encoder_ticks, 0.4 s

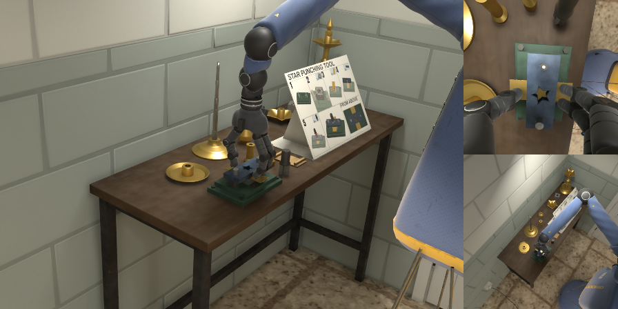R joints 112 14 -124 109 -57 11 -3, 681 13 73, -1 0 -100, -100 -8 1, 68, tips 0 -46 176, 15 44 178, -15 44 178. Torso joints 681. Base. Camera -216 1115 741, 60 -69 -41, -74 -67 6
3321,2211,638,3294,1398,2178,2016,68,0,-46,176,15,44,178,-15,44,178,681,0,0,2048

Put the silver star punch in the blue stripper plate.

3332,2216,646,3298,1390,2188,2017,68,0,-47,176,15,45,178,-15,45,178,681,0,0,2048
